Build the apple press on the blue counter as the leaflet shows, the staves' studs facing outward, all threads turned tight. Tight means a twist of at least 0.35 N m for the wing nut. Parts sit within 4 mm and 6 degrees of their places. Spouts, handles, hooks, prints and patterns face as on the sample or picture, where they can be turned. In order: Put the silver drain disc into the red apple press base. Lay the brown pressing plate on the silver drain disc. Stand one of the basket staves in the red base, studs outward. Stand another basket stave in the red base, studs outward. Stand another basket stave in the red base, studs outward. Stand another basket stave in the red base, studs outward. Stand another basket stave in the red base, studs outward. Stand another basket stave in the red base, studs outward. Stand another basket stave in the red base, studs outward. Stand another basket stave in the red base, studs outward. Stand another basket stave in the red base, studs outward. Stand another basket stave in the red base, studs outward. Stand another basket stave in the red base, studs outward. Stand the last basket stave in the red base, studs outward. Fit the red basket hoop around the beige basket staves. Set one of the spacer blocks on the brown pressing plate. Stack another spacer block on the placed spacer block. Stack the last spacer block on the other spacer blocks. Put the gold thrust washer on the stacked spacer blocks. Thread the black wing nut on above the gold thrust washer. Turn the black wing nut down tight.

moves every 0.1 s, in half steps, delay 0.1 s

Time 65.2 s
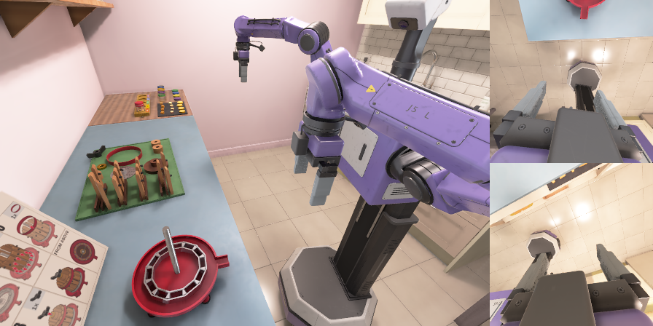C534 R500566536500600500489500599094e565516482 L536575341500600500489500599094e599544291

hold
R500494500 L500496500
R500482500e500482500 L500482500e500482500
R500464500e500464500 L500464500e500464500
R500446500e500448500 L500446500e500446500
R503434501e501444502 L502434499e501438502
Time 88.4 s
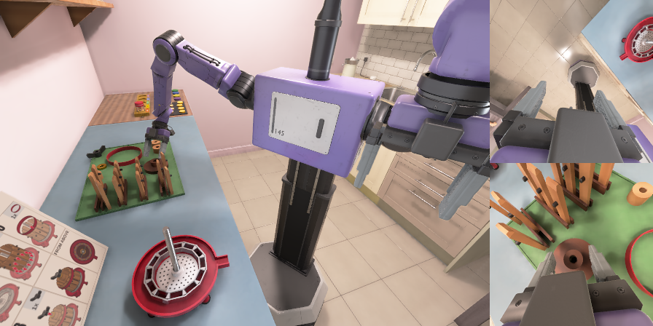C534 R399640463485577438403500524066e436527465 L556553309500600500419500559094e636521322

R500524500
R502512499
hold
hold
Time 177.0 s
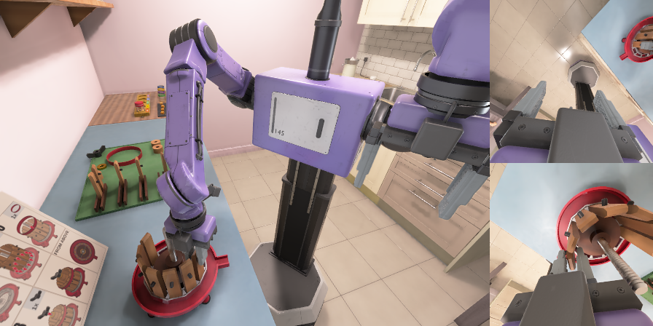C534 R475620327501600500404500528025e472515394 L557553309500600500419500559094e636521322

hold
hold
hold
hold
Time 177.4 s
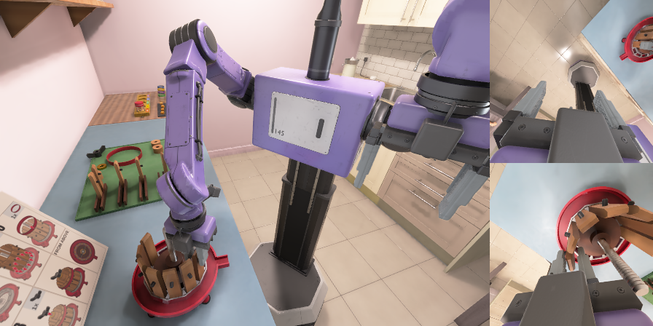C534 R475620327501600500404501528025e472515394 L557553309500600500419500559094e636521322

R500472500
R501446502500502500500
R497418511500514500500e500456537
R490414526500528500500
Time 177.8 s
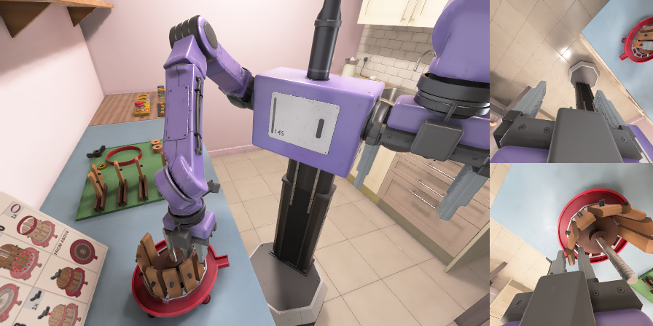C534 R475613327501600500405501530025e472512397 L556553309500600500419500559094e636521322

R477424549500540500500
R468442569500544500515
R460464584502546499500
R455480592502548499500
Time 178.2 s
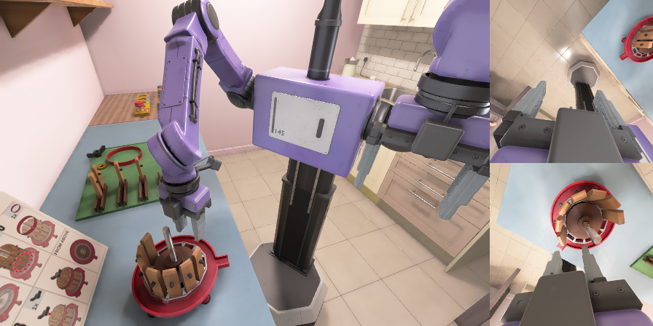C534 R471603335500600499413501548040e472504404 L557553309500600500419500559094e636521322

R455492595502548499500
R455498595500548500500
R455502595500548500500
R455506595501548502500
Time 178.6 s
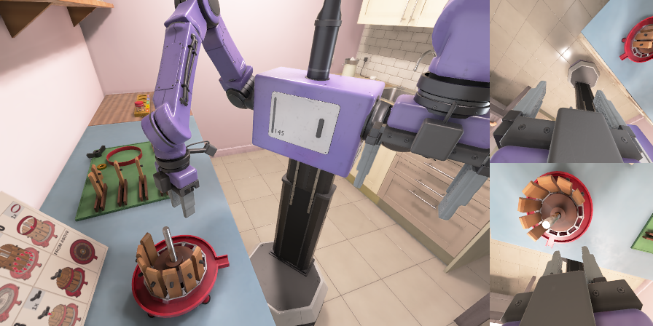C534 R464601350501600499429501570040e472497416 L556553309500600500419500559094e636521322

R455508595503548501500e502476556
R455508595503548501500
R456508594502548499500
R455508595500548500500
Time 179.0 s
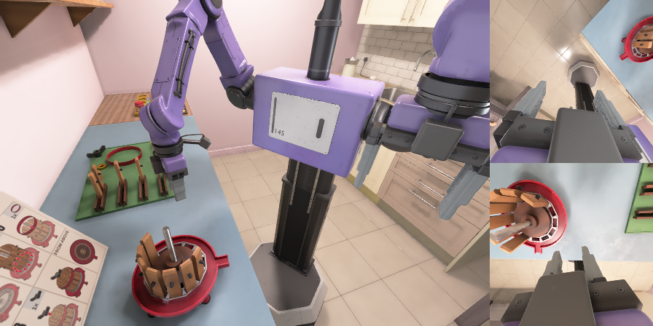C534 R455602368500600500454500589040e473491428 L557553309500600500419500559094e636521322

R455506592500548500500
R455506595500548500500
R456506594503548501500
R456508594503548501500
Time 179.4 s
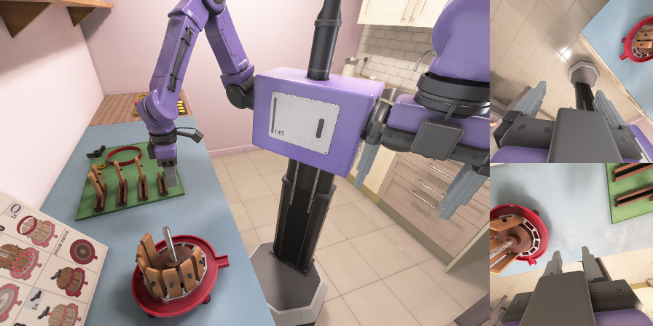C534 R448603383501600499481501598040e475489436 L557553309500600500419500559094e636521322

R456508594503548501500
R454508593500548500500e524490514
R454508593500548500500e534488495
R454506593501546502500e536490482
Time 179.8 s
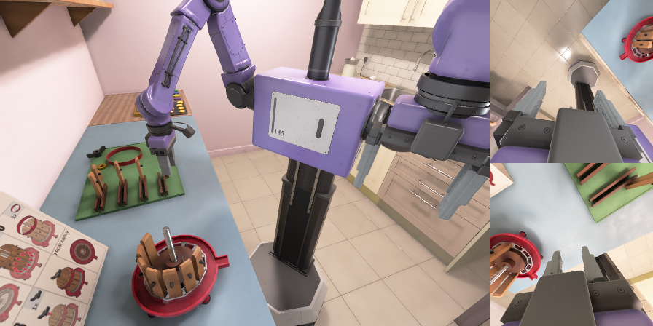C534 R441605397501600499505501600040e476488440 L556553309500600500419500559094e636521322

R456506594503546501500e524494486
R456506594503548501500e508498498
R455506595503548501500e497500506
R453508596501548502500e492502502
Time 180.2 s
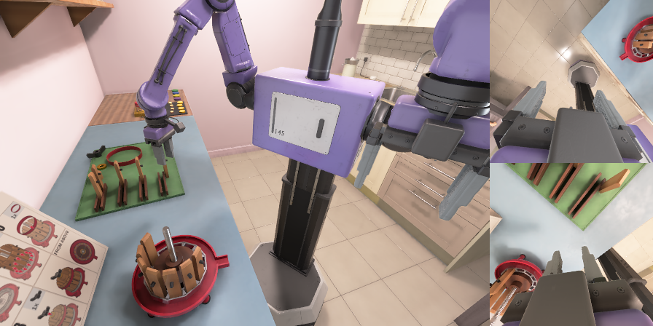C534 R434606412500600499532500595040e481486438 L557553309500600500419500559094e636521322

R455508595500548500500e490504490
R455508595500548500500e487508477
R456508594503548501500e481510470
R455508592503546501500e475514468
